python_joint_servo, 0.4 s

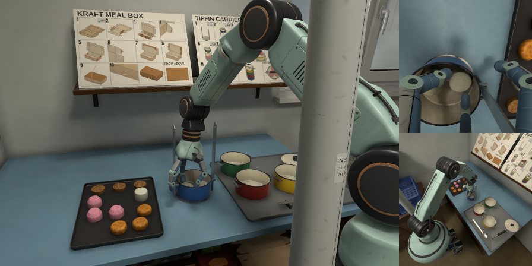R joints -19 41 92 10 44 -48, 471 210 59, -12 13 -98, 51 86 5, 68, tips 0 -33 147, 51 29 147, -29 17 147. Torso joints 281. Base. Camera -277 431 545, 88 -31 -37, -32 -95 3
arm.servo_j([-0.327, 0.715, 1.611, 0.173, 0.771, -0.839])
arm.gripper.move(0.068)
arm.move_thumb(0.000, -0.033, 0.147)
arm.move_index(0.051, 0.029, 0.147)
arm.move_middle(-0.029, 0.017, 0.147)
torso.move(0.281)
base.move(0.000, 0.000, 0.000)

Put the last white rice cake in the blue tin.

arm.servo_j([-0.335, 0.543, 1.584, 0.145, 0.968, -0.789])
arm.gripper.move(0.058)
arm.move_thumb(0.000, -0.034, 0.147)
arm.move_index(0.037, 0.021, 0.147)
